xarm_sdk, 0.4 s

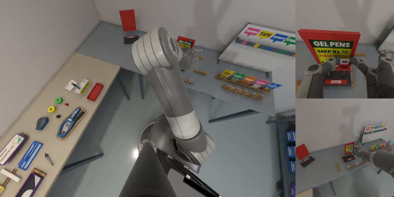R 707 234 214, 89 9 -45, 11 -99 2, 28, tips 0 -26 176, 30 110 169, 0 25 178, -30 108 170. Base. Camera -12 185 816, 31 18 -93, 50 -87 0
arm.set_servo_cartesian([707.4, 234.4, 214.5, 177.1, -63.3, 9.2])
arm.set_gripper_position(155)
arm.move_thumb(0.0, -26.0, 176.2)
arm.move_index(30.3, 109.9, 168.9)
arm.move_middle(0.0, 25.1, 178.5)
arm.move_ring(-30.3, 108.4, 169.9)
base.move(0.0, 0.0, 0.0)

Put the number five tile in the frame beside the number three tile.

arm.set_servo_cartesian([707.5, 234.3, 214.0, 177.0, -63.2, 9.3])
arm.set_gripper_position(150)
arm.move_thumb(0.0, -26.5, 176.2)
arm.move_index(30.3, 111.4, 168.4)
arm.move_middle(0.0, 25.6, 178.5)
arm.move_ring(-30.3, 109.4, 169.9)
base.move(0.1, 0.0, 0.0)
